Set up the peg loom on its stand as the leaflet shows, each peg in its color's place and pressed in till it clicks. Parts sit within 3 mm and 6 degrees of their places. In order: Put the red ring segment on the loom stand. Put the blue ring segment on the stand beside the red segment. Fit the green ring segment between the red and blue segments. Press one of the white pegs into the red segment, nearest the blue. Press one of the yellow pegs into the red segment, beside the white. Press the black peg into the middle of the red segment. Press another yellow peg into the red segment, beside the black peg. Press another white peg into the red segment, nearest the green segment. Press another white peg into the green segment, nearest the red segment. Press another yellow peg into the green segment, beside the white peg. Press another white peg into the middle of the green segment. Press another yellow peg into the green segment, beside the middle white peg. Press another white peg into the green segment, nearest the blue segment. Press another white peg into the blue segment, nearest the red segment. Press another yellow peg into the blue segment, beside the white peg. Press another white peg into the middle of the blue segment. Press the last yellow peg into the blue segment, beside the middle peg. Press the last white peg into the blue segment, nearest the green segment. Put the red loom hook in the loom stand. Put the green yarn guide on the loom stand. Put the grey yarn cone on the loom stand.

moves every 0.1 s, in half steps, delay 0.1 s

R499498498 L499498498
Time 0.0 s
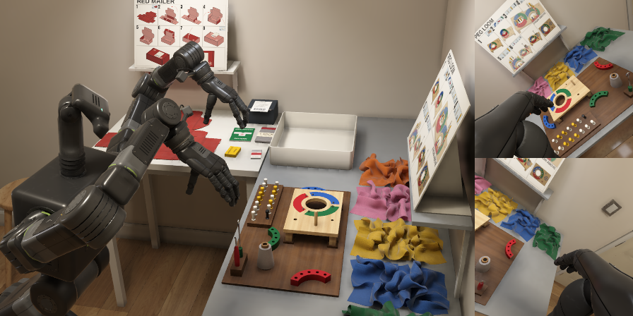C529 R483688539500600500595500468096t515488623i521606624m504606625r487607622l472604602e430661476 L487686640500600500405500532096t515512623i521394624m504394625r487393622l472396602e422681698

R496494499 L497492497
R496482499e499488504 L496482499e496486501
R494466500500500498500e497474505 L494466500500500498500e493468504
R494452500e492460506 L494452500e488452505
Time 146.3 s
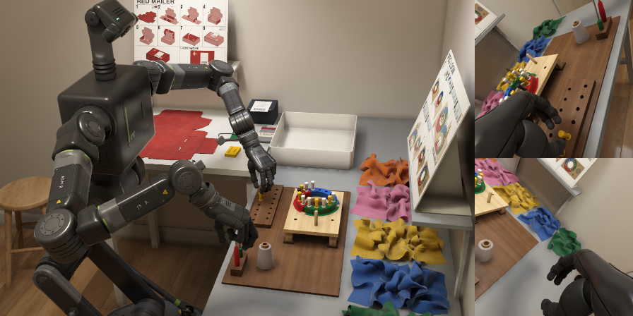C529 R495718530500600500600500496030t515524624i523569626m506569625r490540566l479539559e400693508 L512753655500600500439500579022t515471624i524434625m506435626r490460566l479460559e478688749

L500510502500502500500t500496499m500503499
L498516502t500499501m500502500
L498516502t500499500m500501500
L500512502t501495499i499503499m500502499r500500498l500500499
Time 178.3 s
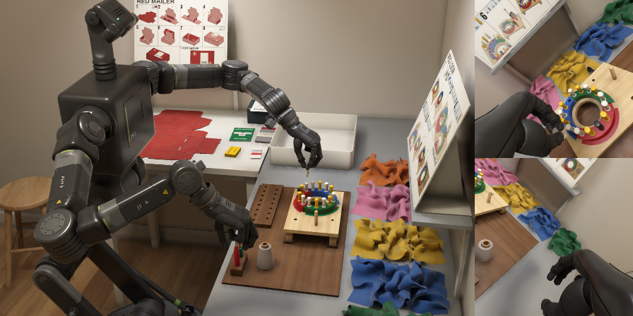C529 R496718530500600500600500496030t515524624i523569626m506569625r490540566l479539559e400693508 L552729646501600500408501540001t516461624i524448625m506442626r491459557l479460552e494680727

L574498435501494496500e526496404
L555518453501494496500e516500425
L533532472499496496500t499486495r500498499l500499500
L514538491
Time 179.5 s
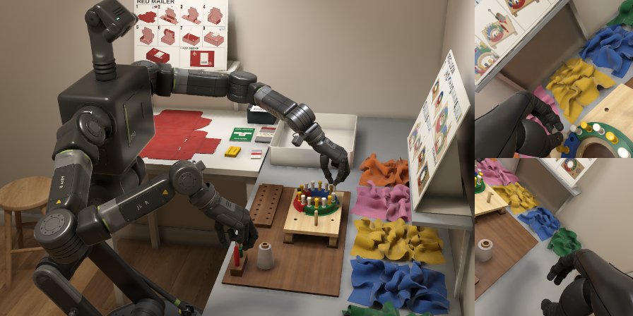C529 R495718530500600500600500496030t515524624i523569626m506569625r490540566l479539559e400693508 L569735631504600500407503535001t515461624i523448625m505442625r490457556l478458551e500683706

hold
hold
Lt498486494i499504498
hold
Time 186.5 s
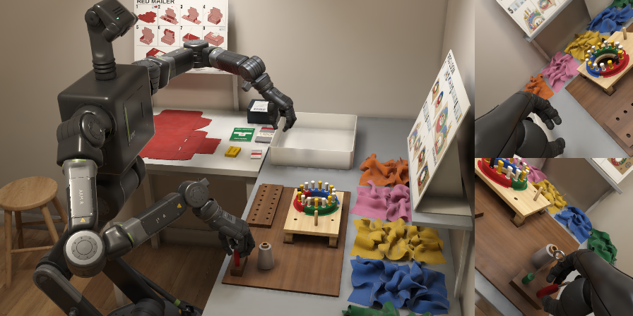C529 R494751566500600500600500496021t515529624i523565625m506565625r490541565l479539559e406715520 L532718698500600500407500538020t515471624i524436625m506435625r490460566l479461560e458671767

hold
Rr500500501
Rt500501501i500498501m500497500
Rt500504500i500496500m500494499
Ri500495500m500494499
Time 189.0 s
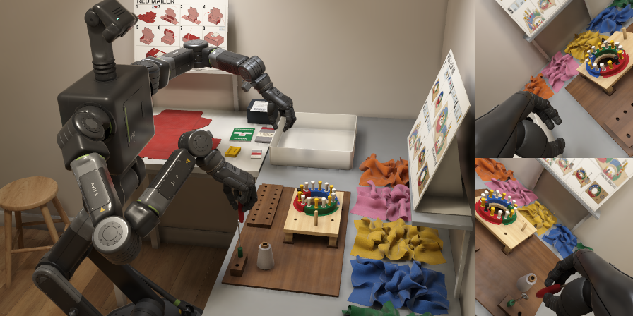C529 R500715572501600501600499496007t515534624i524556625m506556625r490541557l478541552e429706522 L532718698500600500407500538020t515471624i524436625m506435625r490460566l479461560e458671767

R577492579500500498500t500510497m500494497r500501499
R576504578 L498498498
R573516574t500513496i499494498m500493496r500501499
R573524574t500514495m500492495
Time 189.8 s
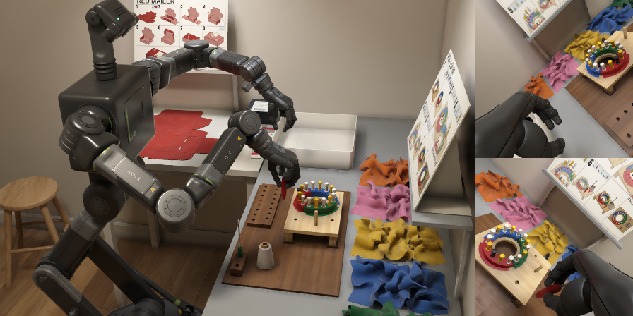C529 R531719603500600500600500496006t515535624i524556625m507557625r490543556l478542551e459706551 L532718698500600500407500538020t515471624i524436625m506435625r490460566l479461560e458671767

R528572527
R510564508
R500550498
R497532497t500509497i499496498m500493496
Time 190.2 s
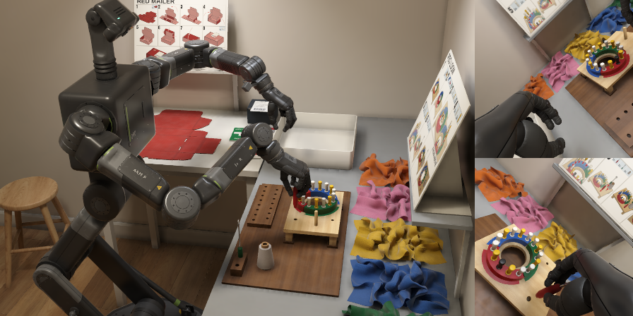C529 R538733610502600500600498496006t515535624i524556625m506556625r490543556l478542551e459710557 L532718698500600499407500538020t515471624i524436625m506435625r490460566l479461560e458671767

R498514498
Rm500493497
R498500498i499497499
hold
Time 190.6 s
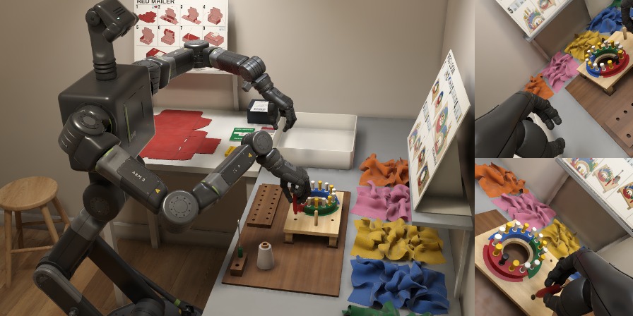C529 R538737610502600500600498496007t515534624i524556625m506556625r490543556l478542551e458712557 L532718698500600499407500538020t515471624i524436625m506435625r490460566l479461560e458671767

hold
R500508502494500501500
R501516504489500505500
R501518504
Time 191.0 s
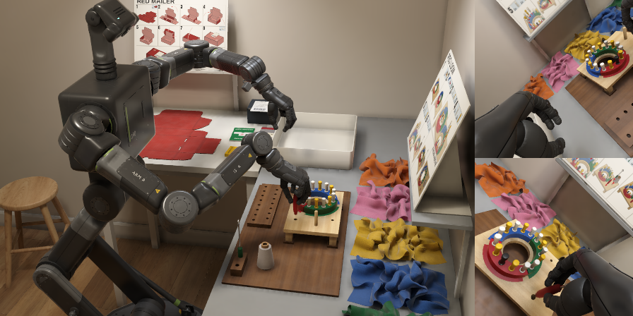C529 R538738610502600499600498496007t515534624i524556625m506556625r490543556l478542551e458712558 L532718698500600500407500538020t515471624i524436625m506435625r490460566l479461560e458671767

R498514498
R498510498
R497506497
R498506498
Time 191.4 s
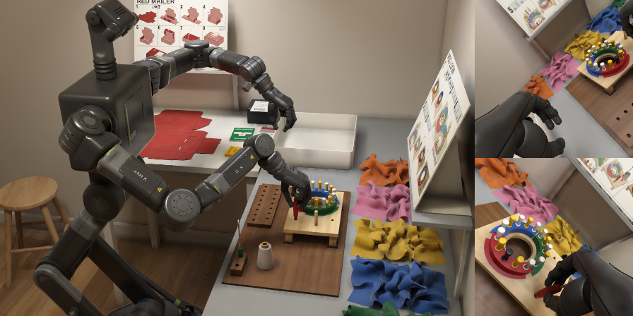C529 R538742611500600495600500496007t515534624i524556625m506556625r490543556l478542551e459712559 L532718698500600499407500538020t515471624i524436625m506435625r490460566l479461560e458671767

R498506498
R498504500
R498504498
R498502498
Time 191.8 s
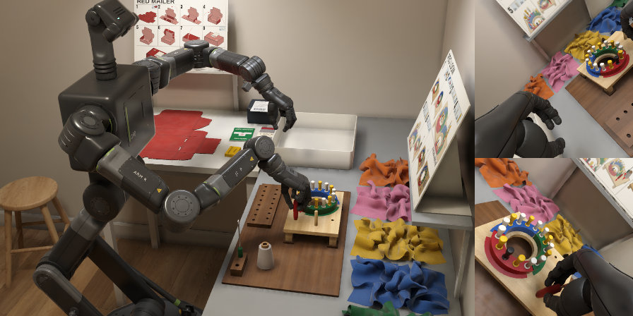C529 R538743611500600495600500496007t515534624i524556625m506556625r490543556l478542551e458713560 L532718698500600499407500538020t515471624i524436625m506435625r490460566l479461560e458671767

hold
hold
R498502498
R498506498
R498508498
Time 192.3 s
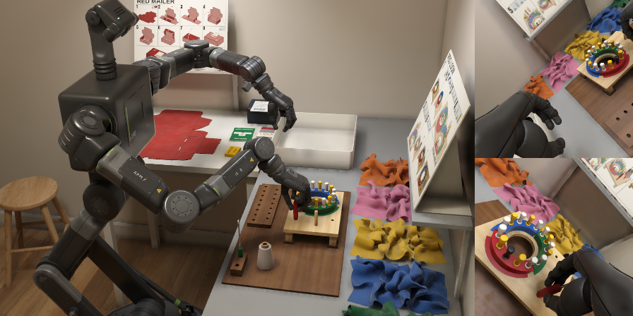C529 R538744611500600495600500496007t515534624i524556625m506556625r490543556l478542551e458713560 L532718698500600499407500538020t515471624i524436625m506435625r490460566l479461560e458671767

R498506498
Ri499496499m500492496
Rt500511497
Rt501513496i499495498m500491495
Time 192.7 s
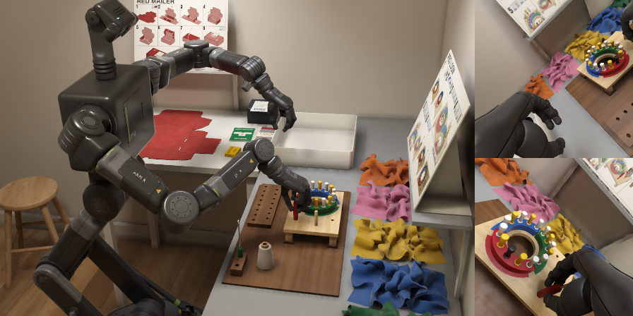C529 R538745611501600495600499496007t515534624i524556625m506556625r490543556l478542551e458714560 L532718698500600499407500538020t515471624i524436625m506435625r490460566l479461560e458671767

hold
R498504498
R498502498t500507498i499498499m499495498
R498498498t499500500i500500501m499500500
Rt500499500i500501500m500501500
R498498498t500498500i500502500m500502500
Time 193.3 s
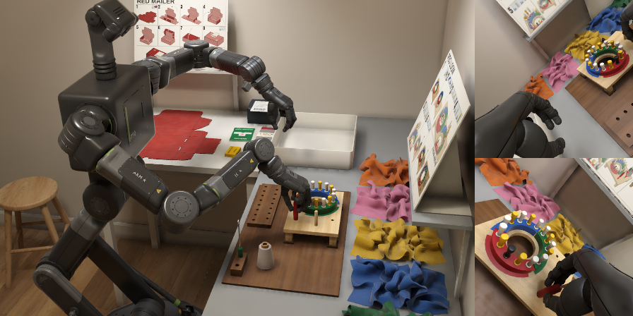C529 R538745611500600495600500496008t515533624i524556626m506557625r490543556l478542551e458714560 L532718698500600499407500538020t515471624i524436625m506435625r490460566l479461560e458671767

Rt500498500i500502500m501502500
Rt500497500i500503500m500503500
Rt500493500i500509500m500510500r500499504l500499503
Rt500495500m500509500r500499503
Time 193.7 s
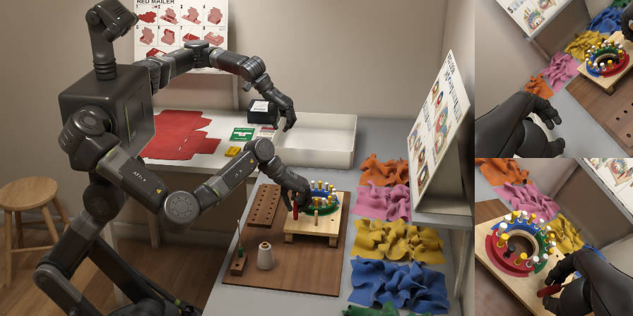C529 R538745611500600495600500496014t515530624i524559625m507560625r490543556l478542551e458714560 L532718698500600499407500538020t515471624i524436625m506435625r490460566l479461560e458671767

R498492498t500497500m500506500r500498507l501498506
R498480498r500499504l500499503
R498462498l500500503
R498442498r500500502l500500502
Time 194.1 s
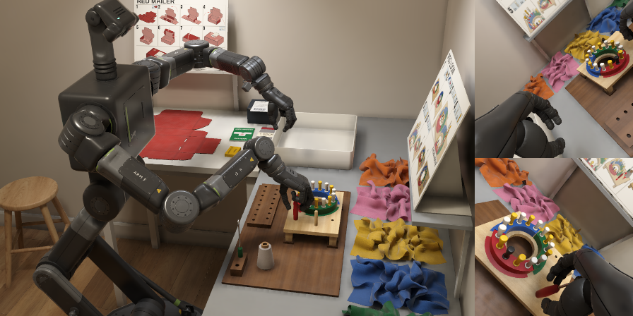C529 R538743610500600495600500496026t515526624i524567625m507567625r490541562l478540556e458713560 L532718698500600499407500538020t515471624i524436625m506435625r490460566l479461560e458671767

R498428500500500500500r500500502e522464499
R498424500r500500502
R490430492502504500500r500500502l501500501
R474446477508508500500
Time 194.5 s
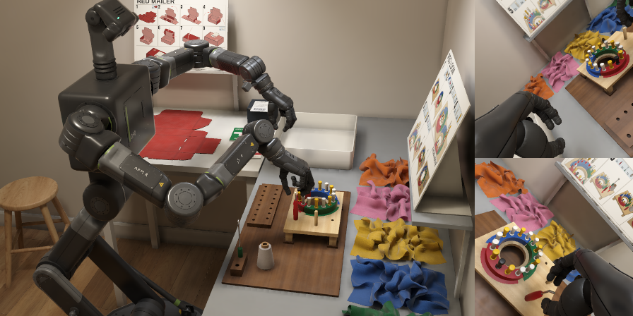C529 R538729611500600495600500496026t515526624i524567625m507567625r490541564l478540558e461707559 L532718698500600499407500538020t515471624i524436625m506435625r490460566l479461560e458671767

R454462457514512499500t500499500i500501500m500501500
R431476437518514498500r500500501l500499501
R417488428520516498500i500501500
R414496427522516497500
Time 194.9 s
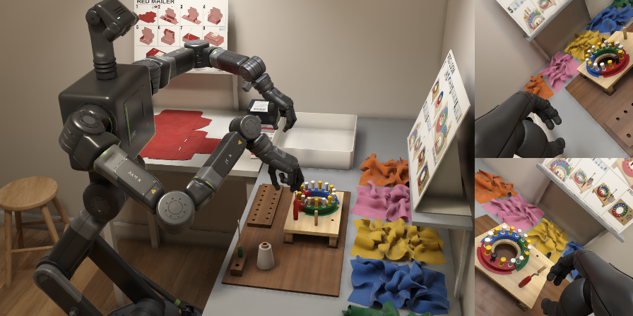C529 R528722602502600505599499487027t515525624i524568625m507568625r490541566l479539559e457709551 L532718698500600499407500538020t515471624i524436625m506435625r490460566l479461560e458671767

R414502427520516498500
R414506427520516498500e409524428
R415508429520516498500
R414514427520516496500
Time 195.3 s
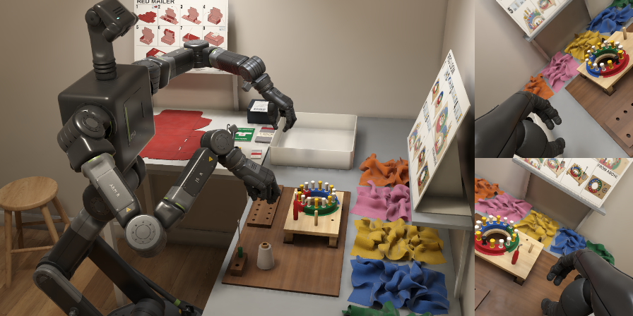C529 R511723588506598519597499475028t515525624i524568625m507568625r490541566l478539560e440715536 L532718698500600499407500538020t515471624i524436625m506435625r490460566l479461560e458671767

R422530433520516496500
R437552446520516496500
R460572466518514496500
R480588484511508495500
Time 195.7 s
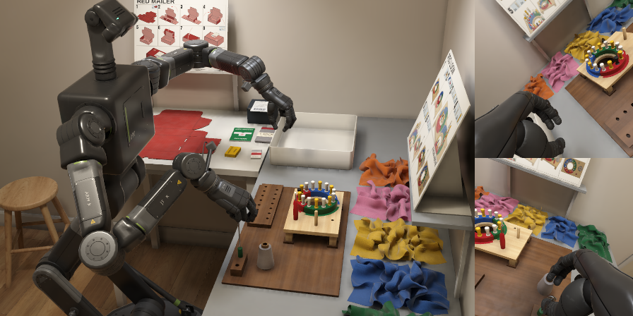C529 R497730576512594532594500465028t515525624i524568625m507568625r490541566l478539560e415719525 L532718698500600499407500538020t515471624i524436625m506435625r490460566l479461560e458671767

R495590495506504499500
R500578498502502500500
R502558500
R500540500
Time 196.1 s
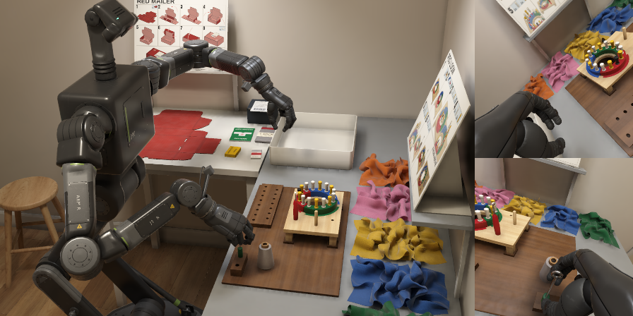C529 R496747575514593535592500462028t515525624i524568625m507568625r490541566l478539560e402723526 L532718698500600499407500538020t515471624i524436625m506435625r490460566l479461560e458671767

R500520500
R498508498
hold
hold
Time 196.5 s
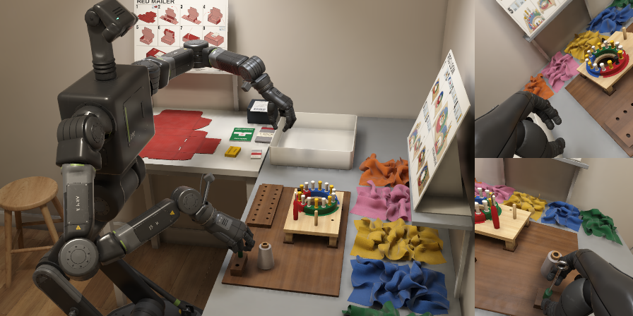C529 R495751575514593535592500462028t515525624i524568625m507568625r490541566l478539560e400725527 L532718698500600500407500538020t515471624i524436625m506435625r490460566l479461560e458671767

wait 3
R502498500
hold
R502500500
hold
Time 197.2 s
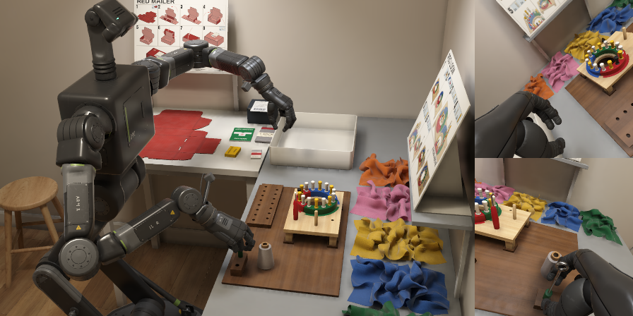C529 R496751575514593535592500462028t515525624i524568625m507568625r490541566l478539560e400725527 L532718698500600500407500538020t515471624i524436625m506435625r490460566l479461560e458671767

hold
R500498498
R500508498t500502500i500499500m500499500
R498526500t500507498i499497499m499497499r500500499l500500499
R498534502t500502500i500499500m500499500r500499500l501500500
R498526500t500507498i500497499m500497499r500500499l501500499
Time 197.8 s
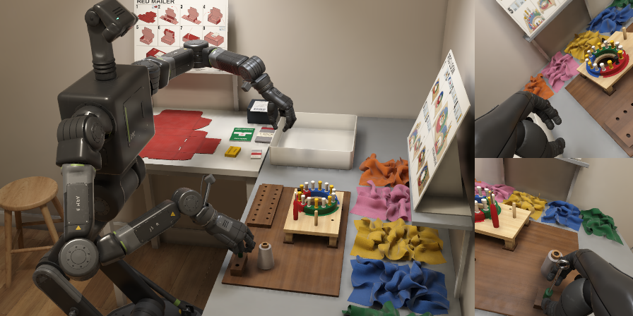C529 R496753575514593535592500462025t515527624i524567625m507567625r490541566l478539559e399725528 L532718698500600500407500538020t515471624i524436625m506435625r490460566l479461560e458671767

R500514500t501510498i500495499m500495499r500500497l501500497
Rt500499501i500499501m500499501r500500501l500500501
Rt500499500i500500501m500499500r500500501l500500501
R500498498t499493502i500502501m500502501r500500502
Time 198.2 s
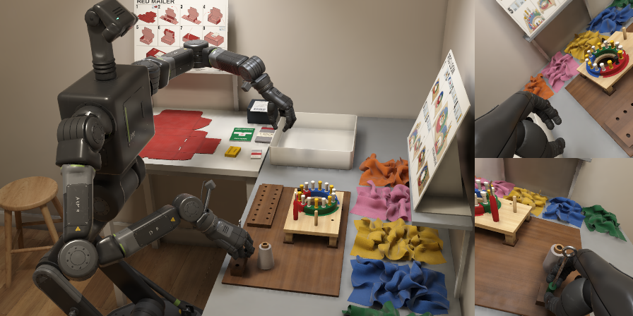C529 R496757576514593535592500462013t516535623i524563624m506563624r490540564l479539558e398726529 L532718698500600500407500538020t515471624i524436625m506435625r490460566l479461560e458671767

Rt500502501i500496500m500495500
Rt500502501i500495500m500496500
Rt500505500i500495500m500495500
Rt500505500i500494500m500495500
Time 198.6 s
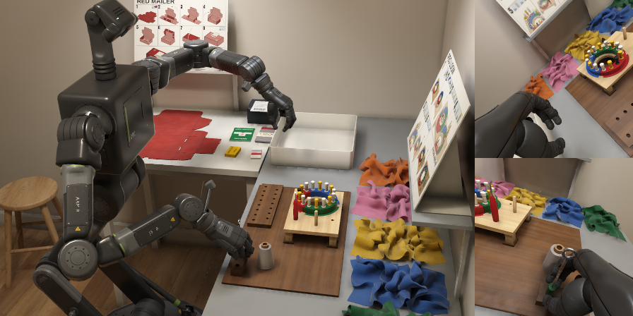C529 R496757575514593535592500462014t515532625i524562626m506561625r490540566l479539559e398726529 L532718698500600500407500538020t515471624i524436625m506435625r490460566l479461560e458671767

Rt500505500i500494500
Rt500499500i500494500m500499500
Rt500504499i499498499m500498499
Rt501511497i499496498m500495498r500500498l500501498
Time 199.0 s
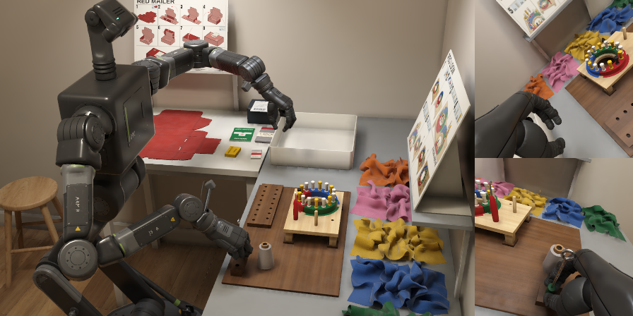C529 R496757575515593535592500462008t515534625i524557626m506558626r490540566l479539559e398726529 L532718698500600500407500538020t515471624i524436625m506435625r490460566l479461560e458671767

Rt502516494i499496497m499494497r500500497l501500497
Rt501512496m499495498l501500497
R500494500t501512496i499494498m499493497r500500497l501500497
R500484500i498493498r500500497
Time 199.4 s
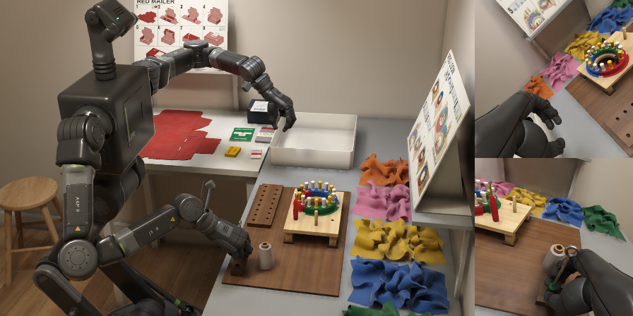C529 R496757575514593535592500462006t515537624i524557625m506558625r490540563l479539557e398726529 L532718698500600500407500538020t515471624i524436625m506435625r490460566l479461560e458671767

R504466501l500500498
R513452505498500500500t501512496r500500497l500500498
R532442516m500493497l500500498e558496504
R559438526496498499500t501513496r500501497l500501498
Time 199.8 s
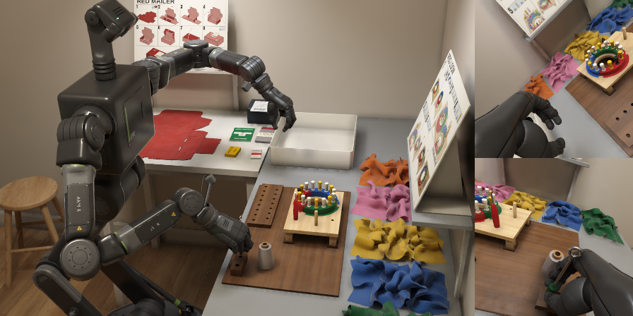C529 R497751576514593534592500462005t515536624i524556625m506558625r490540560l479539554e401726528 L532718698500600500407500538020t515471624i524436625m506435625r490460566l479461560e458671767

R577444534i499493498
R589450540496498501500m500492497l500501499
R593456541t502514496r499501499l500501499
R593462543496500499500t502514495
